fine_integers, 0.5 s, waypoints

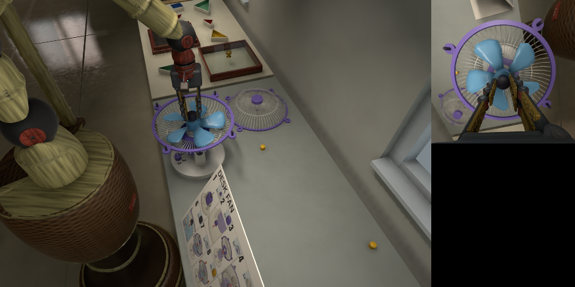R 390 256 1015, 0 -1 -100, -99 -15 0, 31. Base. Camera 569 -473 1684, -9 66 -75, 99 9 -5
38985,25590,101522,23770,-20425,91,3107,0,0,0

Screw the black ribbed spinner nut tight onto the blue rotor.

38901,25680,101452,7571,-30475,95,1795,-6,2,2
